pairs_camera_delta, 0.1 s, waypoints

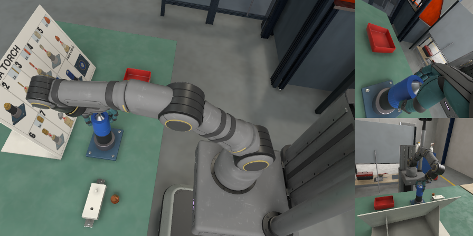R -231 7 777, -12 55 82, 91 -27 32, 46, tips 13 10 104, 17 68 105, 3 68 105. Base. Camera 815, 12 -56 -82

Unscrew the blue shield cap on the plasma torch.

position x=+0 y=+0 z=+0 rotation rx=+5.3 ry=-24.2 rz=-35.6 grip=-15 thumb thumb_x=+1 thumb_y=+20 thumb_z=-3 index index_x=-1 index_y=-15 index_z=-2 middle middle_x=+0 middle_y=-8 middle_z=-2 | base forward=+0 left=+0 turn_left=+0.0
